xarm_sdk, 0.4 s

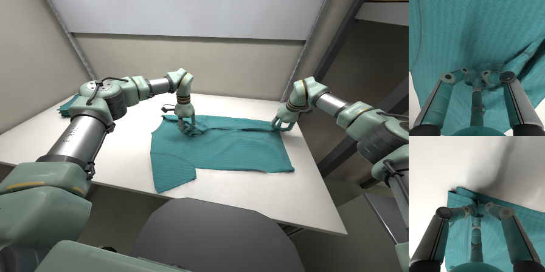R 700 -256 41, 25 0 -97, -94 26 -24, 1, tips 0 -10 143, 7 3 142, -8 3 142. L 592 204 41, -14 0 -99, 66 75 -9, 0, tips 0 8 143, 7 -5 143, -3 -2 141. Base. Camera 108 15 499, 70 14 -70, 19 -98 0
right.set_servo_cartesian([699.8, -256.3, 40.8, -166.2, 3.5, -104.6])
right.set_gripper_position(9)
right.move_thumb(0.0, -9.8, 142.9)
right.move_index(7.5, 3.0, 141.7)
right.move_middle(-7.7, 3.1, 141.5)
left.set_servo_cartesian([591.9, 204.4, 40.6, -174.6, -6.2, 138.2])
left.set_gripper_position(0)
left.move_thumb(0.0, 7.6, 143.1)
left.move_index(6.6, -5.0, 143.4)
left.move_middle(-3.3, -1.8, 141.2)
base.move(0.0, 0.0, 0.0)

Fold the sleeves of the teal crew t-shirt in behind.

right.set_servo_cartesian([709.3, -259.1, 50.7, -162.6, 5.3, -105.9])
right.set_gripper_position(126)
right.move_thumb(0.0, 11.8, 128.7)
right.move_index(-19.2, -11.1, 118.8)
right.move_middle(18.8, -10.4, 119.5)
left.set_servo_cartesian([613.0, 213.5, 82.7, -183.7, 3.7, 134.4])
left.set_gripper_position(165)
left.move_thumb(0.0, -15.2, 127.3)
left.move_index(-21.7, 12.9, 116.7)
left.move_middle(20.9, 12.0, 118.4)
base.move(-0.1, 0.1, 0.0)
